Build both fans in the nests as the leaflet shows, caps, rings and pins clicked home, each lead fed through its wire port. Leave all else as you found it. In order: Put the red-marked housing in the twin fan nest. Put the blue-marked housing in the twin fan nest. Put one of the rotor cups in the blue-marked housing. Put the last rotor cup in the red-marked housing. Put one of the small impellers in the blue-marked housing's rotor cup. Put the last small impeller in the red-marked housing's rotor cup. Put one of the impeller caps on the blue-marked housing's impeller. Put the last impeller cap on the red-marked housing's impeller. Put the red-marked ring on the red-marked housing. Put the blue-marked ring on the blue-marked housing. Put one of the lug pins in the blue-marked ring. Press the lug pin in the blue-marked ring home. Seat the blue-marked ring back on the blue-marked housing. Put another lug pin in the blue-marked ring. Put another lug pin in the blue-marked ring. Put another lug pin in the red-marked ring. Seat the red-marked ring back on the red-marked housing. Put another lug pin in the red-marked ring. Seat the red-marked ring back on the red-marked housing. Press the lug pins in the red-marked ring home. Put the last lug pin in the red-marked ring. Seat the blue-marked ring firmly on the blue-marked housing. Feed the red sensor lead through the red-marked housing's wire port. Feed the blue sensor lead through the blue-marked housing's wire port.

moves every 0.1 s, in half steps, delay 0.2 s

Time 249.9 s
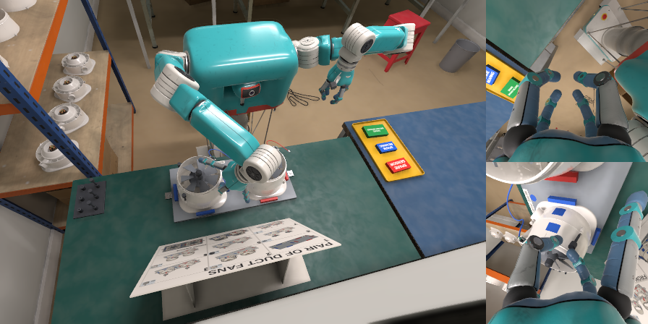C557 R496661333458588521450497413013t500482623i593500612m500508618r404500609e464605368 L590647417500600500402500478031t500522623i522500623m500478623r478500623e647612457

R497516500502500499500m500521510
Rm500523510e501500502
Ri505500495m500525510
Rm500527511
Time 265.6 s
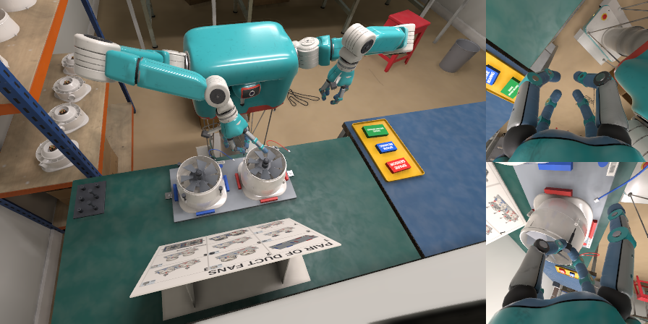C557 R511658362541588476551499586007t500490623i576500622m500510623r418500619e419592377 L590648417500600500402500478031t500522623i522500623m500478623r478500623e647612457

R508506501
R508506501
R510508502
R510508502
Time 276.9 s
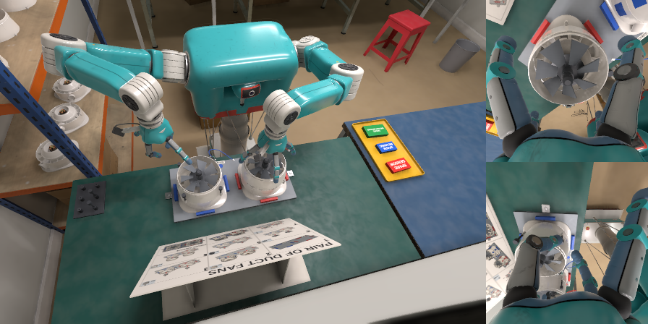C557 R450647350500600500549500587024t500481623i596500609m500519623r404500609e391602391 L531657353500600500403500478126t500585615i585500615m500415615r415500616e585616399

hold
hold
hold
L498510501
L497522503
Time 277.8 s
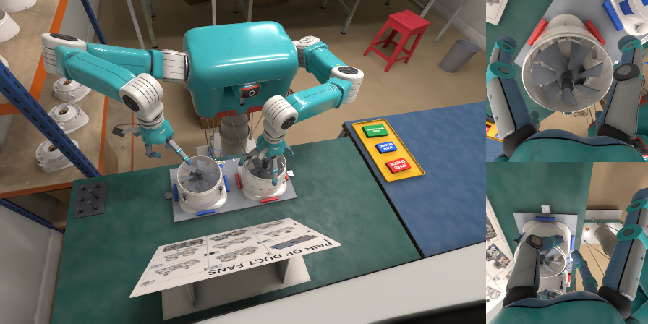C557 R450647350500600500549500587024t500481623i596500609m500519623r404500609e391602391 L530662354500600500403500478126t500585615i585500615m500415615r415500616e586618399

L500512503
hold
hold
hold
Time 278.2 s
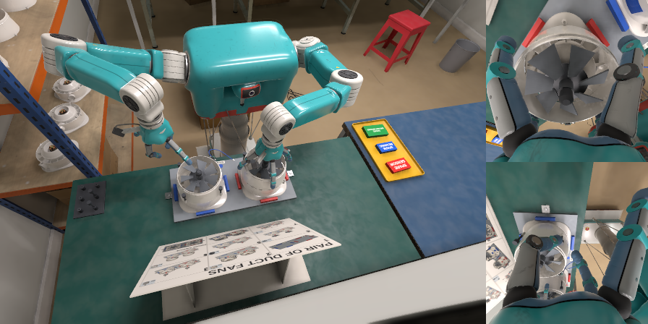C557 R450647350500600500549500587024t500481623i596500609m500519623r404500609e391602391 L530667354500600500403500478126t500585615i585500615m500415615r415500616e586621398

hold
Lt500496503i497500503m500503503r504500503
Li496500503m500504503
Lt500496503i496500503m500505503r505500503
Lt500496503i494500504m500507504r505500503
Lt500496502i494500503r505500503
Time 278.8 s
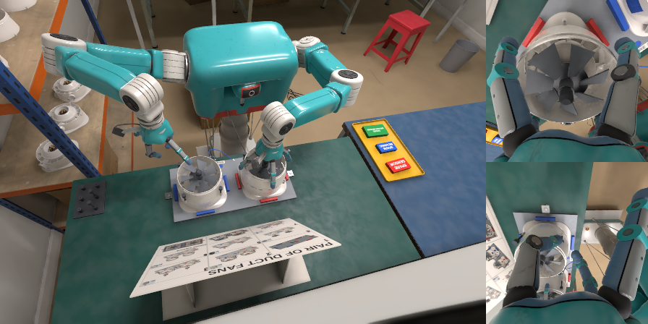C557 R450647350500600500549500587024t500481623i596500609m500519623r404500609e391602391 L530666354500600500403500478126t500582618i583500617m500417618r418500618e586621398

Lt500496503i494500504m500505503r504500503
Lt500496502i499500500m500505503r504500503
L498498501500502500500t500501500i498500501m500501501r501500501
Lt500492503i484500506m500514505r515500505
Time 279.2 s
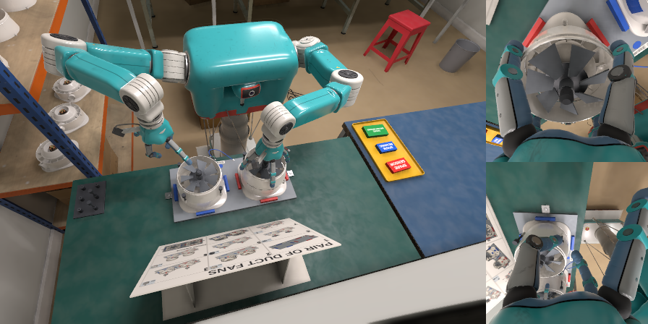C557 R450647350500600500549500587024t500481623i596500609m500519623r404500609e391602391 L530666354500600500403500478126t500578620i579500620m500423621r422500620e586621398

Lt500482505i469500508m500529507r531500507
Lt500474506i459500507m500540506r541500506
hold
hold
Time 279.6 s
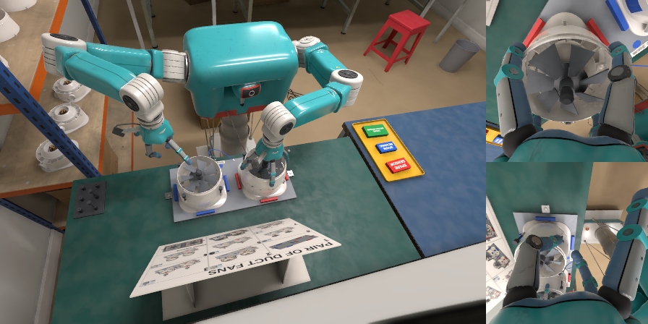C557 R450647350500600500549500587024t500481623i596500609m500519623r404500609e391602391 L530666354500600500402500478126t500576621i576500621m500426622r426500622e586621398

L498508501
L498514501
L498520501
L498526501
Li461500506m500538505r539500506
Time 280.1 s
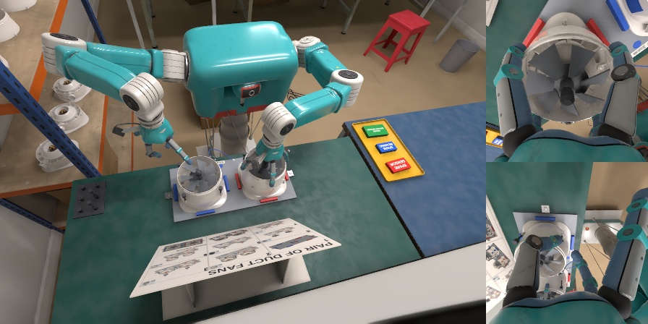C557 R450647351500600500549500587024t500481623i596500609m500519623r404500609e391601391 L530667354499600500402499478126t500576620i575500621m500427622r426500622e587621398

L497524503
hold
L497522503
L497506503
L497490503
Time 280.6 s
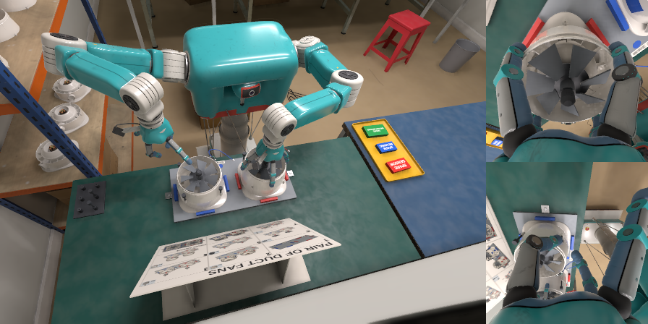C557 R450647351500600500549500587024t500481623i596500609m500519623r404500609e391602391 L530667354499600501402499478126t500576620i575500621m500427622r426500621e587621398

L497488503
hold
L500498503
L500504500
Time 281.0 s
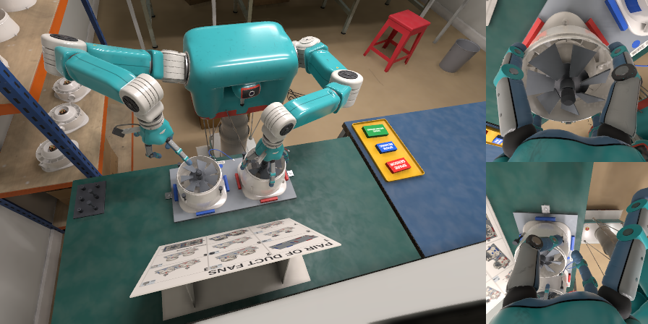C557 R450647350500600500549500587024t500481623i596500609m500519623r404500609e391602391 L530666354500600501402500478126t500576621i575500621m500427622r426500622e586621398

hold
hold
Lt500483505i471500506m500528505r529500506
L500498503t500495502i490500503m500509503r510500503
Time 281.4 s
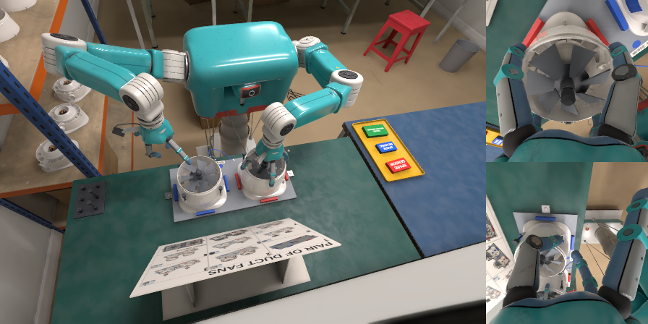C557 R450647350500600500549500587024t500481623i596500609m500519623r404500609e391601391 L530667354499600501402499479126t500576621i575500621m500427622r426500622e586621398

Lt500501500i501500500m500499500r499500500
L498496501t500502500i502500500m500498500r498500500
L498494501t500503499i503500499m500497499r497500499
L498490501t500503499i503500499m500497499r497500499
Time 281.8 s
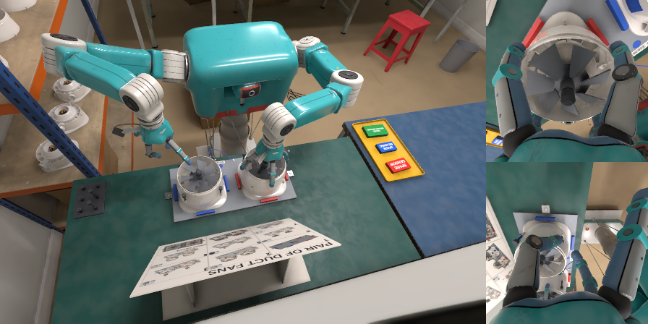C557 R450647350500600500549500587024t500481623i596500609m500519623r404500609e391602391 L530667354499600501402499478126t500578620i577500620m500425622r424500621e587621398

L500478503t500508494i509500494m500490493r491500494
L500462503t500507495i508500495
L500442503t500504497i505500496m500493495r494500496
L504432505m500497498
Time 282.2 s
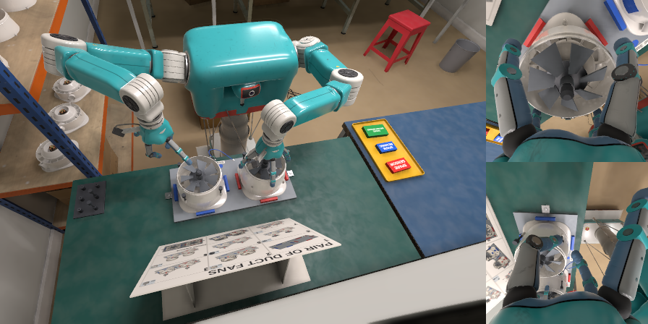C557 R450647350500600500549500587024t500481623i596500609m500519623r404500609e391602391 L530664354500600500402500478126t500584617i583500618m500419618r418500618e586620398

L522436511t500499501
L545448520
L571458533
L590466540e589474536
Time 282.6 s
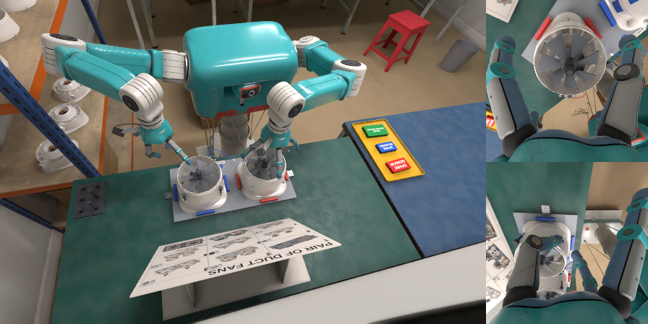C557 R450647350500600500549500587024t500481623i596500609m500519623r404500609e391602391 L533650355500600500402500478126t500586615i586500615m500414615r414500615e586613400

L601476544500500500500i499500500e597470550
L604482545
L601488544
L601494544
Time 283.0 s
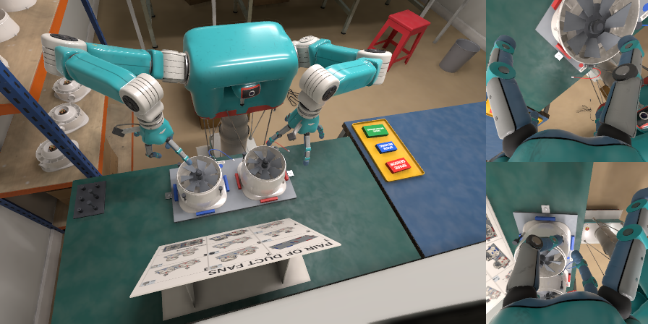C557 R450647350500600500549500587024t500481623i596500609m500519623r404500609e391602391 L551645362500600500402500478126t500585616i585500615m500414615r414500615e604608408

L599502543
L593506541
L567512531
L538516518
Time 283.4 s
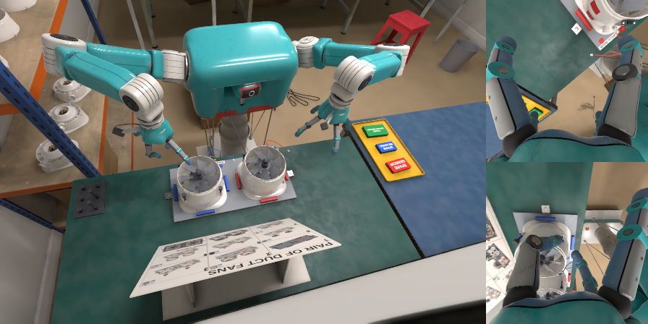C557 R450647350500600500549500587024t500481623i596500609m500519623r404500609e391602391 L576644373500600500402500478126t500585616i585500615m500414615r414500615e624609420

L516510507
hold
L498498501
hold
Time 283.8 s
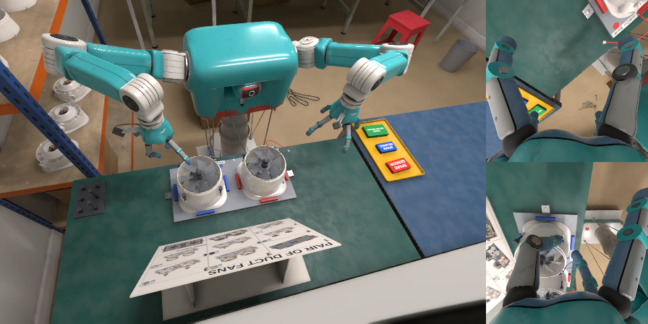C557 R450647350500600500549500587024t500481623i596500609m500519623r404500609e391602391 L584647376500600500402500478126t500585616i585500615m500414615r414500615e632612427

B500500501
B500500509
B500500525
R501496502 L501498504 B501500543
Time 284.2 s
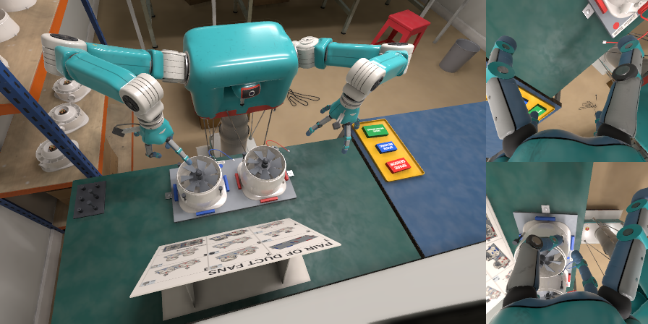C557 R451647350500600500549500587024t500481623i596500609m500519623r404500609e391602391 L584647376500600500402500478126t500585616i585500615m500414615r414500615e632612427

B501502555
R504500499 L503500500 B501503561
B501505562
B501508557
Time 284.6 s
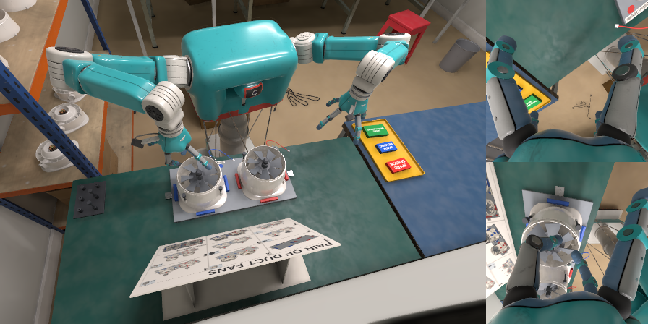C557 R466647343500600500537500593024t500481623i596500609m500519623r404500609e400602378 L594648387500600500406500465126t500585616i585500615m500414615r414500615e635612441

L500496500 B500510546
B500512530
R494496502 B501514518
hold
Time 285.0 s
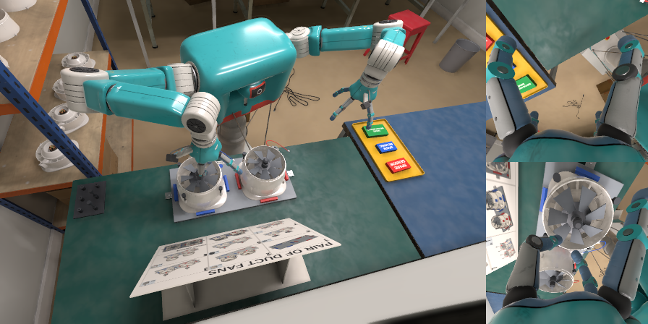C557 R485648337500600500522500598024t500481623i596500609m500519623r404500609e415601360 L605648401500600500413500451126t500585616i585500615m500414615r414500615e636612462

R496496501 L497498500
hold
hold
hold
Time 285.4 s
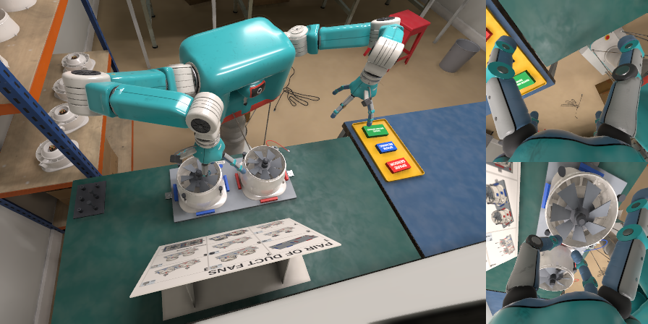C557 R486647338500600500520500598024t500481623i596500609m500519623r404500609e417602358 L605647403500600500414500449126t500585616i585500615m500414615r414500615e636612466

hold
hold
hold
R479500499500500497500 Lt500496502m500502501r504500502 B500500500
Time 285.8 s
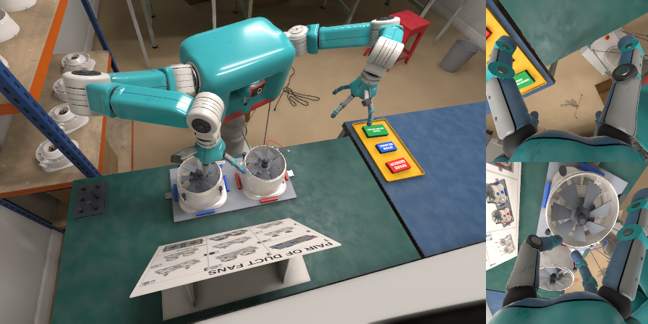C557 R486647337500600500520500598024t500481623i596500609m500519623r404500609e418602357 L605647403500600500414500449126t500585616i585500615m500414615r414500615e635612466

R456504497499498493500 Lt500488507i492500506m500511507r512500507
R429508498500496490500 Lt500488507i491500506m500512507r513500507
R413514491498496488500 L499498498t500490505i490500507m500511507r511500506
R402516490500496487500 Lt500492502i489500505m500511504r510500503
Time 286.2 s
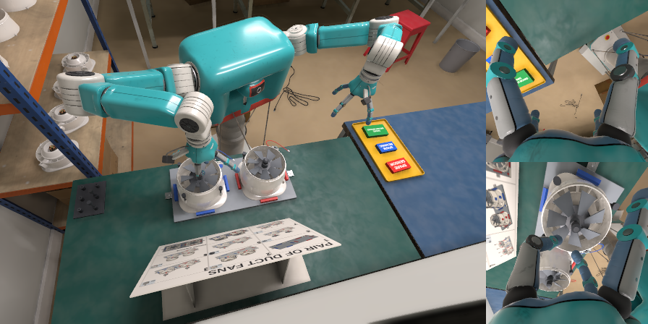C557 R480648338504600500518500598024t500481623i596500609m500519623r404500609e412604360 L605647405500600500414500449126t500578620i582500617m500419618r420500619e635612467

R394512494499496486500 Lt500494501i489500503m500511502r511500502
R394514494499496486500 L498496501t500496500i489500501m500512500r513500500
R396516492499496486500e439568565 Lt500497500i488500500m500511500r511500500
R397516491497496487500 Lt500496500i489500500m500511500r511500500
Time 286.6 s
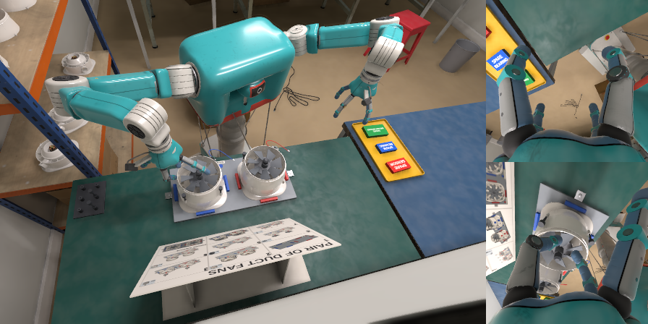C557 R459652335514599499515498599024t500481623i596500609m500519623r404500609e394617371 L605647404500600500414500449121t500568623i569500623m500433624r434500624e635612466

R396516492497494487500 Lt500491500i489500500m500511500r511500500
R398518493500494487500 Lt500490500i488500500m500511500r511500500
R400520491499496486500e477516560 Lt500491500i489500500m500511500r511500500
R399520490497496487500e479496566 L500498503t500492500i488500500m500511500r511500500
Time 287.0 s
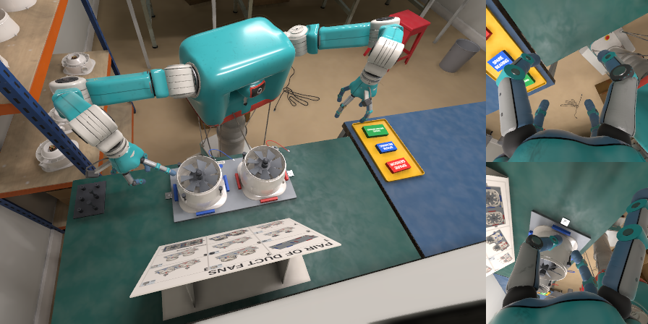C557 R436657334525597499511498599024t500481623i596500609m500519623r404500609e382631386 L605647403500600500414500449100t500561623i555500623m500447623r448500623e635612466

R400518491497494487500e488488549 Lt500492500i488500500m500511500r512500500
R400520491499494486500e492490538 Lt500491500i488500500m500512500r512500500
R400524488497494487500e496486527 Lt500491500i488500500m500512500r512500500
R404526490497496487500e499486514 Lt500491500i488500500m500513500r513500500
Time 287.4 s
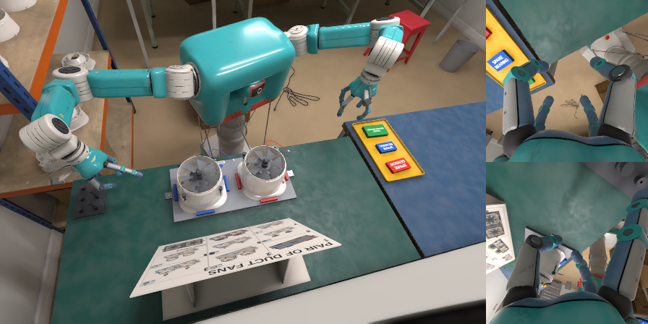C557 R413662332536593499508498600024t500481623i596500609m500519623r404500609e378632399 L605647403500600500414500449077t500550623i542500623m500459623r461500623e635612466

R412526494498496488500e501488504 Lt500489500i487500500m500513500r512500500
R438526497498496491500e502488499 Lt500488500i489500500m500506500r506500500
R465524498498498494500 Lt500488500i494500500m500506500r505500500
R483512498 Lt500487500i496500500
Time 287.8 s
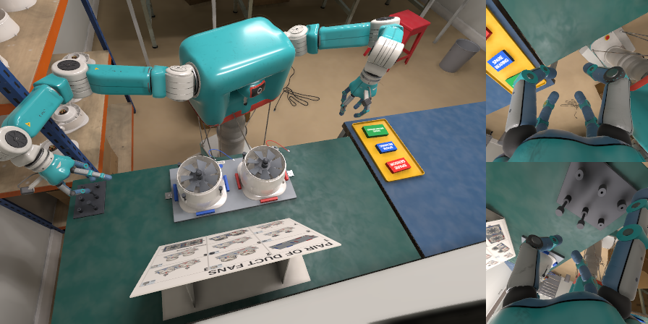C557 R395667330545589499505499600024t500481623i596500609m500519623r404500609e378630402 L605647403500600500414500449055t500540624i530500623m500472624r473500624e635612466

Lt500497499i494500498m500507498r507500498
Lt500491496i484500493m500516493r516500493
Lt500496499i496500499m500504499r503500499
Lt500489496i489500495m500511495r510500495
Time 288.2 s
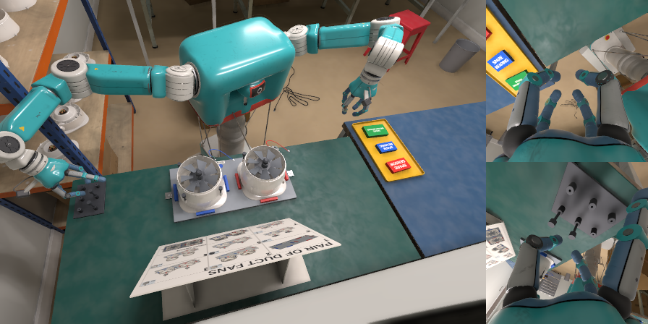C557 R391671330547588498504500600024t500481623i596500609m500519623r404500609e378629402 L605647403500600500414500449035t500526623i522500623m500478623r478500623e635612466

Lt500485494i484500491m500516491r516500491
Lt500502501i505500502m500495502r495500502
Lt500507504i514500505m500487505r487500505
Li515500506m500486506r485500506
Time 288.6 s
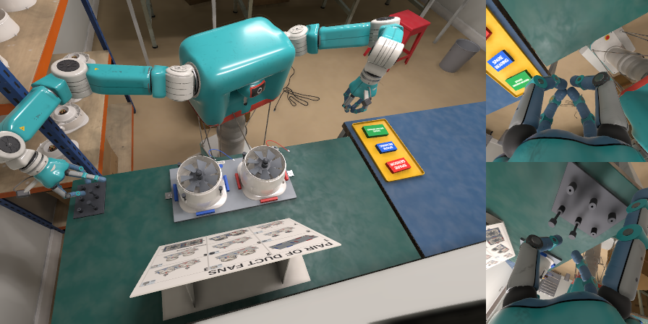C557 R391670330547588498504500600024t500481623i596500609m500519623r404500609e378629402 L605647403500600500414500449011t500516619i509500618m500491618r491500618e635612466

hold
R500500500
R501512502
R503526503
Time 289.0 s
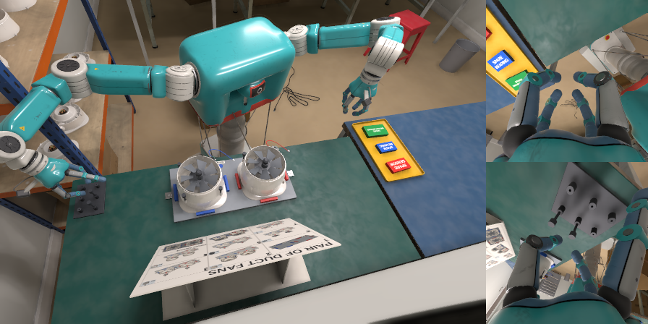C557 R391671330547588498504500600024t500481623i596500609m500519623r404500609e378629402 L605647403500600500414500449030t500522623i521500623m500479623r479500623e635612466

R501530504
R500526503
R500514500
R500504500
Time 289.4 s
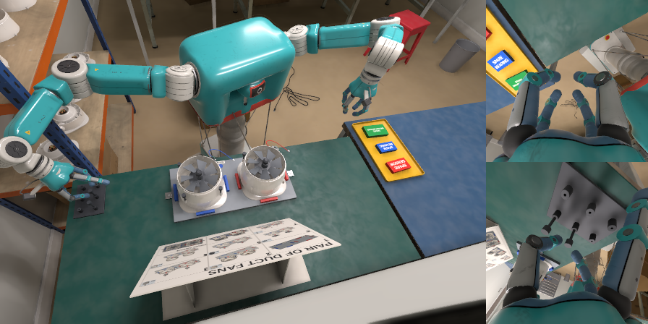C557 R391676330547588498504500600024t500481623i596500609m500519623r404500609e377630402 L605647403500600500414500449031t500522623i522500623m500478623r478500623e635612466

hold
hold
hold
hold
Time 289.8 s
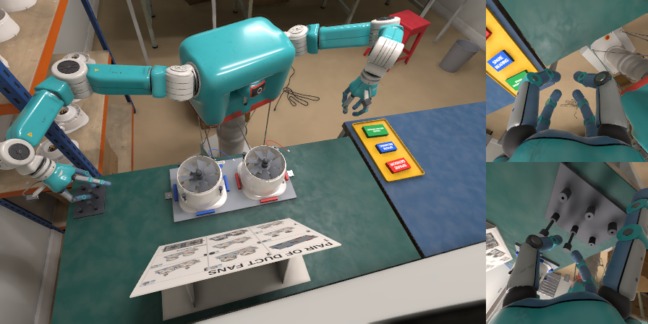C557 R391678330547588498504500600024t500481623i596500609m500519623r404500609e377630403 L605647403500600500414500449031t500522623i522500623m500478623r478500623e635612466

hold
Rt500505500m500495500
hold
Rt500505500m500495500
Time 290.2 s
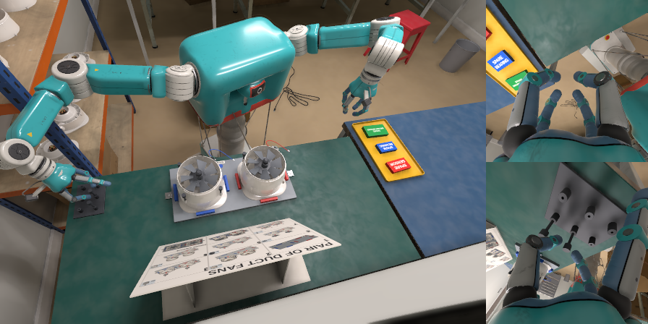C557 R391678330547588498504500600024t500481623i596500609m500518623r404500609e377630403 L605647403500600500414500449031t500522623i522500623m500478623r478500623e635612466

Rt500505500m500494500
Rt500505500m500495500
Rt500505500m500494500
Rt500501500m500497499
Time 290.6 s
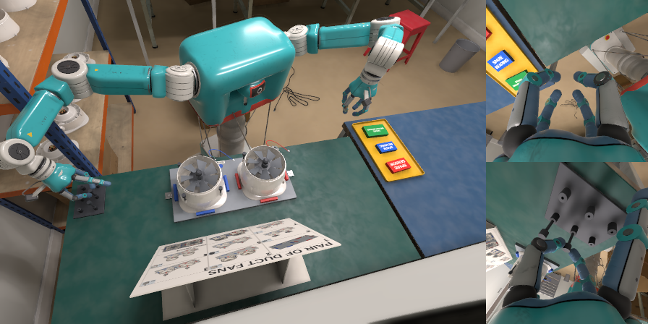C557 R391678330547588498504500600011t500488623i596500609m500513624r404500609e377630403 L605647403500600500414500449031t500522623i522500623m500478623r478500623e635612466

Rt500504497i498500501m500492495r501500501
Rt500508494i496500504m500486491r504500504
Rt500511494i495500504m500485491r505500504
R500490500t500510494i495500504r505500504
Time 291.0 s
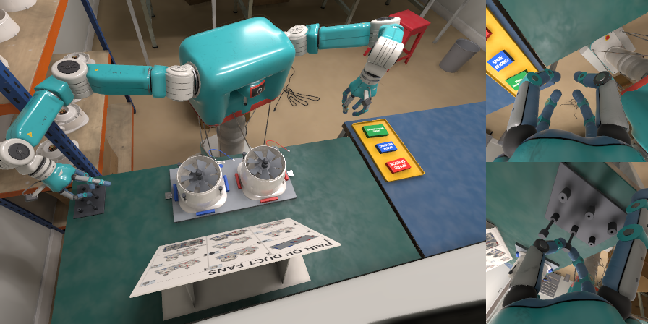C557 R391678330547588498504500600008t500489623i595500610m500510623r404500609e377630403 L605647403500600500414500449031t500522623i522500623m500478623r478500623e635612466

R500478500i495500504r505500504
R498464501i495500504r505500504
R498454501i494500504r506500504
R500446500e502494493
